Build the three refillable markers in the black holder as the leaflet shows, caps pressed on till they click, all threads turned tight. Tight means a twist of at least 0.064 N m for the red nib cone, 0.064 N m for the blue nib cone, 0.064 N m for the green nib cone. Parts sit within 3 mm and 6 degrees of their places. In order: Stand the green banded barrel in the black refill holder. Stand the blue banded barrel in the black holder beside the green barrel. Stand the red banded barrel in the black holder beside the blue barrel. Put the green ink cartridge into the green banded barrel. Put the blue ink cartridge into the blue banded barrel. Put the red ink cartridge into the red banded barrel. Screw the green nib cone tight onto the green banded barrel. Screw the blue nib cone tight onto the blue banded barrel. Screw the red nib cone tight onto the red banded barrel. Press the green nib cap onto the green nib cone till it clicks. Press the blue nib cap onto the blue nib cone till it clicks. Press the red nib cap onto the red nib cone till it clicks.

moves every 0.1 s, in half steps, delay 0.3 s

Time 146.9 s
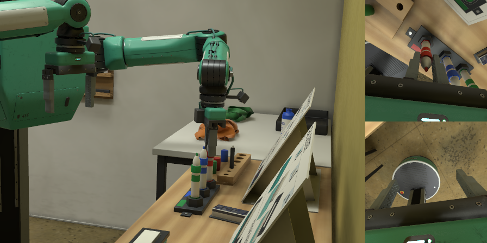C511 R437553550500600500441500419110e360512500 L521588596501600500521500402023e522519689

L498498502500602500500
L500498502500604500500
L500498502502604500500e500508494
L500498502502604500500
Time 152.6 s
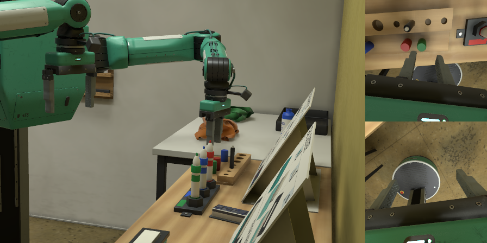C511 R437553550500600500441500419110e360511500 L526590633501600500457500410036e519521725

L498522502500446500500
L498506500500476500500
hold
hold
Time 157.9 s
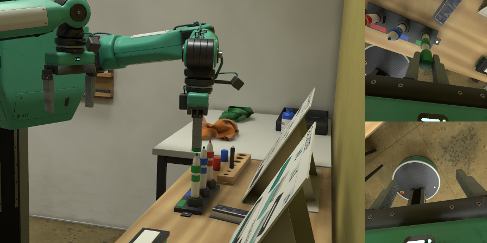C511 R437553550500600500441500419110e360512500 L511574560501600500493500400023e510514653

L500528502
L500524502
L498518504
L498514504
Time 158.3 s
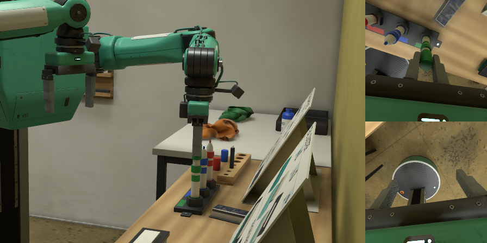C511 R437553550500600500441500419110e360512500 L511580560501600500493500400023e511517654

L500514502
L500516502
hold
L500512502
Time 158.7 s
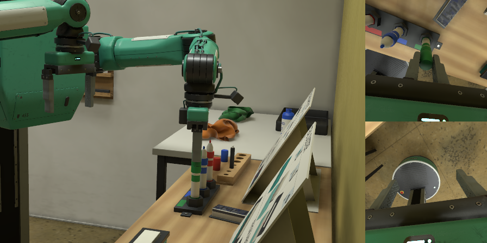C511 R437553550500600500441500419110e360512500 L511583560501600500493500400023e511519653

L500508502
L500502502
L500498502
L500496504
L500496504500500500500
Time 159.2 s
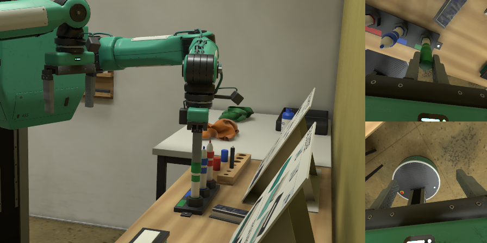C511 R437553550500600500441500419110e360512500 L511583560501600500493500400023e511519653

hold
hold
hold
hold
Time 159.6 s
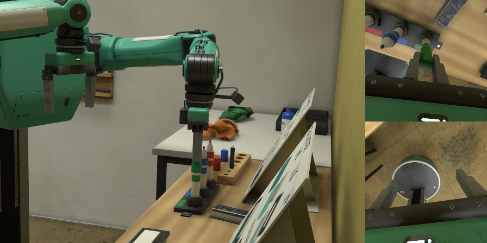C511 R437553550500600500441500419110e360512500 L511583560500600500493500400023e511519653

hold
L500498504
hold
hold
L500498504500500500512
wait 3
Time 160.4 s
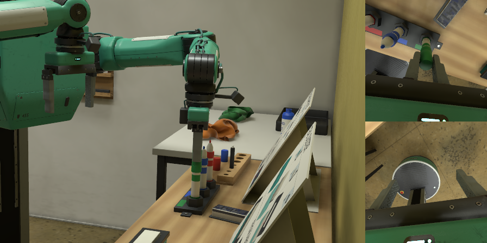C511 R437553550500600500441500419110e360512500 L511583560500600500493500400024e511519653

L498496502
L498484502
L500468504e496480498
L500442508500502500500
L502424518500504500500
L510438548500504500500
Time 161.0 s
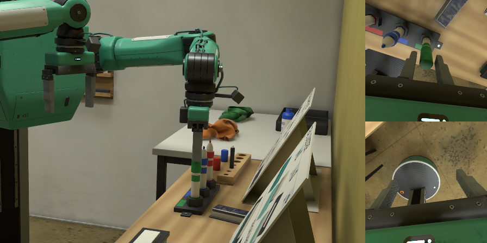C511 R437553550500600500441500419110e360512500 L511580560500600500493500400035e511517654

L518464578500506500500
L524492598500506500500e534496588
L526512604500504500500e532502594
L526522606500504502500e528510596
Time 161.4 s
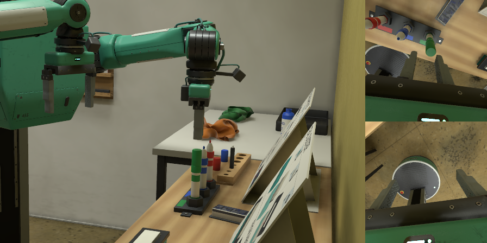C511 R437553550500600500441500419110e360512500 L512568565501600500491500400035e512511659

L526522606500506502500e522512596
L526520606500506500500
L524520604502504500500
L524522604502504500500
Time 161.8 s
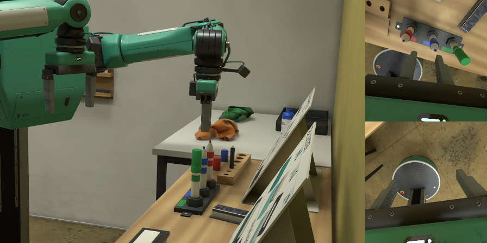C511 R437553550500600500441500419110e360511500 L518569587501600500487500401035e519511680

L526522604500506500500
L526520604e494516594
L524522604502502502500e488510592
L524522602502504502500
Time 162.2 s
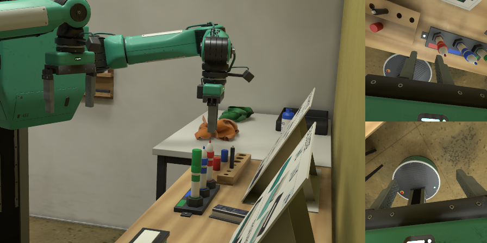C511 R437553550500600500441500419110e360512500 L523574610501600500483500401035e522515703

L524524602500504500500
L524526602500504500500
L524530600500504500500
L524534598500504500500
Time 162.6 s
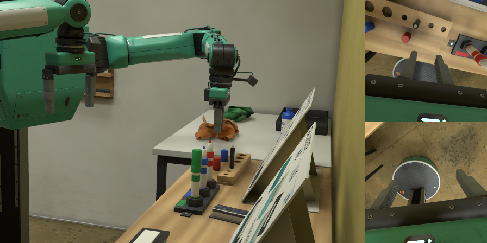C511 R437553550500600500441500419110e360512500 L529579633500600500480500402035e519518725

L522538596502504500500e464514574
L520544586502506500500
L516546570500508500500
L510542544500506500500
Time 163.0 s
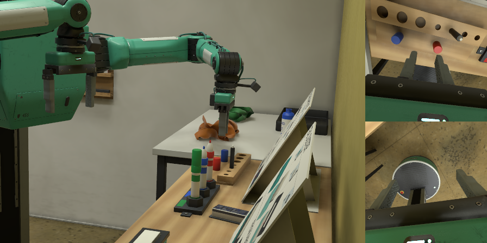C511 R437553550500600500441500419110e360512500 L534586655500600500477500403035e511524745

L504530520500504498500
L500514506
hold
hold
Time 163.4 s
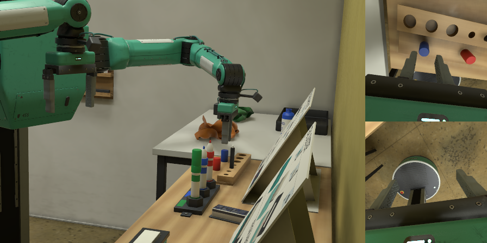C511 R437553551500600500441500419110e360512500 L538597671500600500472500404035e505527756

hold
hold
L498498498
L498498496
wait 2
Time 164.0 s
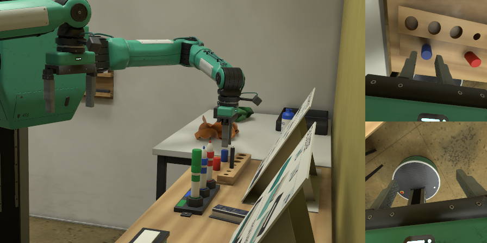C511 R437553550500600500441500419110e360512500 L538599671501600500471500404035e505528757

hold
L496502502
L494508502
L492520502500500502500
L494528502
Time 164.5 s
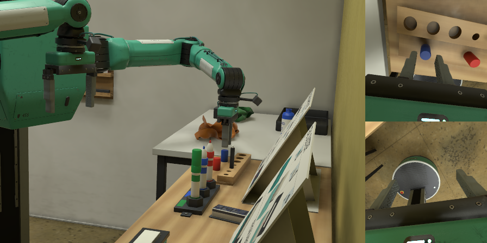C511 R437553550500600500441500419110e360512500 L538599671501600500471500404035e505528756

L496532502
L498532500
L498524500
L498512500
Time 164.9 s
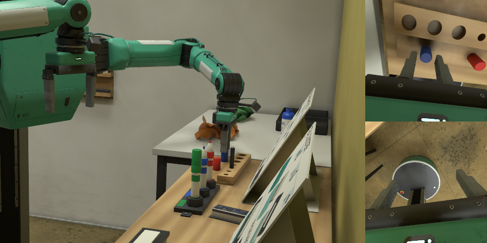C511 R437553550500600500441500419110e360512500 L537605671500600500471500404035e505529756

L498504500
hold
hold
L498498500500500500479
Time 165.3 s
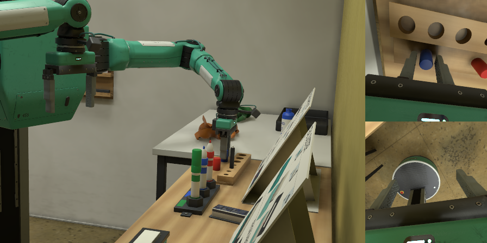C511 R437553550500600500441500419110e360512500 L537609671500600500471500404035e506530756

hold
hold
hold
hold
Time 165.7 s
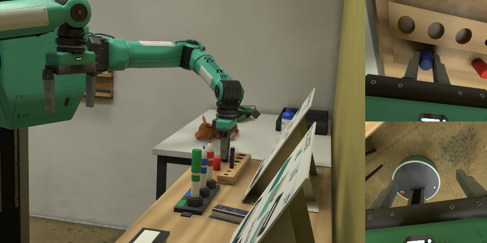C511 R437553550500600500441500419110e360512500 L537609671500600500471500404023e506530756

hold
L498494500
L498484500
L498472500
L496450496
L494432486e504480492
L488428462e518476470
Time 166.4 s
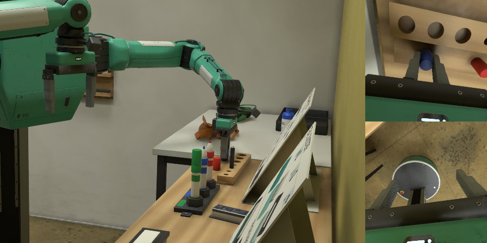C511 R438553550500600500441500419110e360512500 L537608671500600500471500404023e505530756

L482434434502500500500e532474446
L478446418
L476454410
L474460408
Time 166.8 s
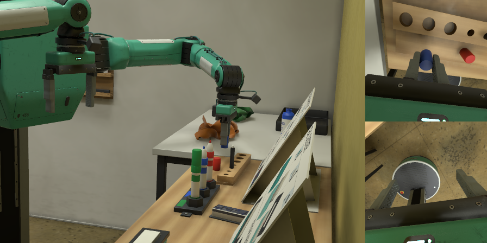C511 R437553551500600500441500419110e360511500 L536595667500600500471500404023e506527754

L474464408
L476468408e528476412
L476470404
L474470404
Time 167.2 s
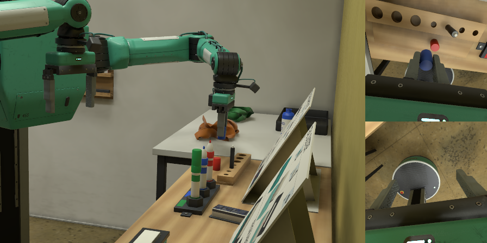C511 R438553550500600500441500419110e360512500 L532585647500600501471501404023e515522738

L474472406500500498500
L474474406
L474472404e504480400
L476472404e498478402
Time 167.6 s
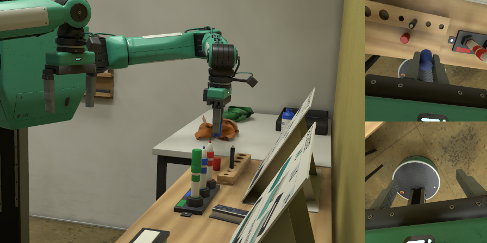C511 R437553550500600500441500419110e360512500 L527578626500600501471501404023e520517719

L476472404
L476474406
L474478408
L476492416
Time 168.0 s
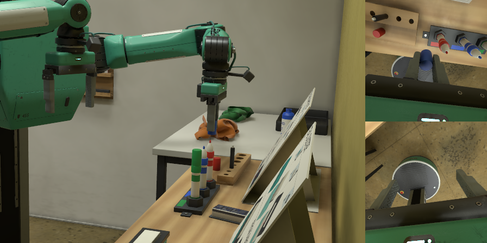C511 R437553550500600500441500419110e360512500 L522572605500600501471501404023e521513697

L482510430e482502424
L490520458
L496522484
L498514500
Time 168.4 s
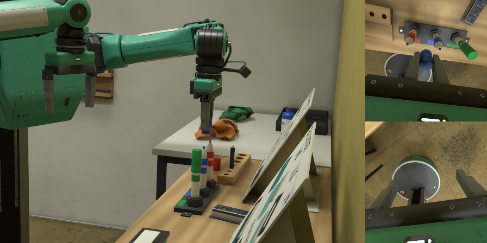C511 R437553550500600500441500419110e360512500 L517569584500600501471501404023e519512677

hold
hold
hold
hold
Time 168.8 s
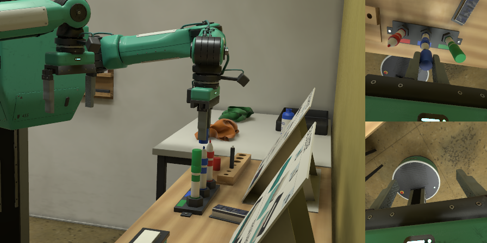C511 R437553550500600500441500419110e360512500 L516573578500600501471501404023e517513671

L500498502
L500500502
L500504502
L502506504
L502508504498500500500
L500514504
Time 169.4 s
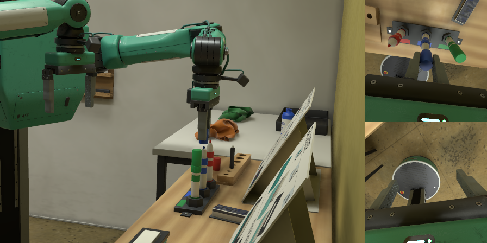C511 R437553550500600500441500419110e360512500 L516573578500600501471501404023e517513671

L500524504
L500528502
L500528502
L498524502
